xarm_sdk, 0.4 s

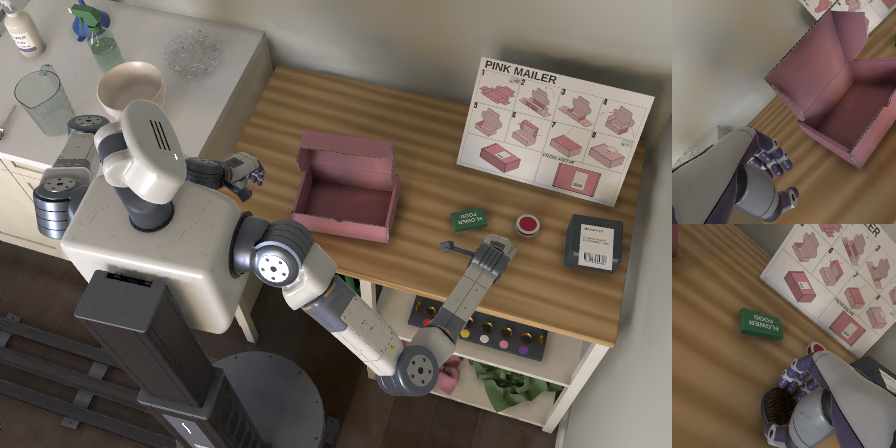R 380 -598 820, 0 0 -100, 99 -17 0, 46, tips 15 16 124, 22 75 125, 4 78 126, -13 71 122, -28 72 109. L 389 -6 963, 10 -3 -99, -95 31 -10, 21, tips 15 -29 124, 21 -65 125, 4 -65 126, -13 -65 121, -28 -68 109. Base. Camera -503 -559 2399, 49 19 -85, 26 -96 -7
right.set_servo_cartesian([380.3, -598.1, 820.4, -179.9, -0.1, 80.3])
right.set_gripper_position(404)
right.move_thumb(14.9, 15.6, 124.2)
right.move_index(21.5, 75.0, 125.3)
right.move_middle(4.1, 77.6, 125.8)
right.move_ring(-12.6, 70.6, 121.9)
right.move_little(-27.9, 71.7, 109.3)
left.set_servo_cartesian([389.0, -6.4, 963.4, -174.1, 0.0, -107.9])
left.set_gripper_position(185)
left.move_thumb(14.8, -29.1, 124.1)
left.move_index(21.5, -64.6, 125.0)
left.move_middle(3.6, -65.3, 125.7)
left.move_ring(-12.5, -65.3, 121.4)
left.move_little(-27.8, -67.7, 109.0)
base.move(0.0, 0.0, 0.0)

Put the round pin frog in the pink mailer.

right.set_servo_cartesian([380.4, -598.0, 821.2, -180.0, -0.1, 80.3])
right.set_gripper_position(219)
right.move_thumb(15.9, 31.9, 121.6)
right.move_index(20.9, 66.3, 123.6)
right.move_middle(4.0, 72.0, 124.4)
right.move_ring(-12.6, 69.0, 121.9)
right.move_little(-27.9, 70.8, 109.3)
left.set_servo_cartesian([389.0, -6.2, 963.5, -174.1, 0.0, -107.9])
left.set_gripper_position(187)
left.move_thumb(14.6, -29.1, 124.7)
left.move_index(20.7, -65.2, 125.5)
left.move_middle(3.6, -65.3, 125.8)
left.move_ring(-12.5, -65.4, 121.4)
left.move_little(-27.6, -67.7, 108.9)
base.move(0.0, -0.1, 0.0)
